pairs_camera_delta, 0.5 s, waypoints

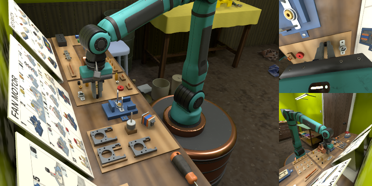R -165 4 928, -6 82 57, -91 19 -37, 11. Camera 565, 7 -82 -57

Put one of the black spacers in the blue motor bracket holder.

position x=+8 y=-30 z=-26 rotation rx=+0.0 ry=+0.0 rz=+0.0 grip=-3
